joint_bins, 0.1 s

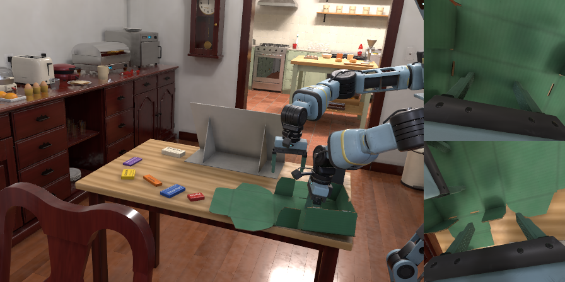R joints 101 9 -103 58 90 -73 -33, 584 -73 105, 0 0 -100, 99 -13 0, 90. L joints 99 13 -119 76 78 -55 66, 522 69 16, 13 -1 -99, -10 -99 0, 85. Torso joints 460. Base. Camera 846 1183 619, 1 -95 -32, -100 -3 5

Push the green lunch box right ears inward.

128 128 128 128 128 128 128 209 128 128 128 128 128 128 128 197 128 128 128 128
